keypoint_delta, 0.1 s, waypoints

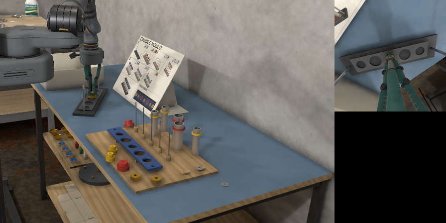R -311 641 1837, 0 100 0, 47 0 -88, 18. Base. Camera 693, 2 37 93, 100 -5 0

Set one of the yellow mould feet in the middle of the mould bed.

R499512499503499494496499507 B500500500
